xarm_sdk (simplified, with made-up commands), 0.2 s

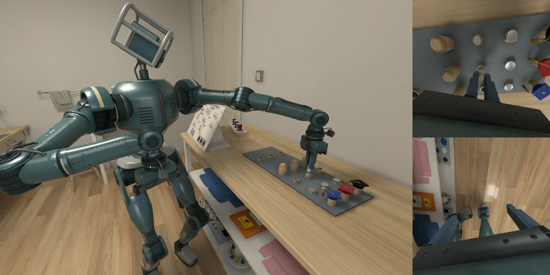R 379 -173 108, 0 0 -100, 0 -100 0, 110. L 603 423 75, 0 -1 -100, 78 -63 0, 13. Base. Camera 833 -378 484, -70 63 -34, 68 73 -5
right.set_servo_cartesian([378.7, -173.2, 108.0, -180.0, 0.0, 0.0])
right.set_gripper_position(850)
left.set_servo_cartesian([602.7, 423.1, 74.6, 180.0, 0.4, 51.3])
left.set_gripper_position(100)
base.move(0.0, 0.0, 0.0)

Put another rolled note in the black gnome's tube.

left.set_servo_cartesian([602.7, 423.1, 84.6, 180.0, 0.3, 51.3])
left.set_gripper_position(85)
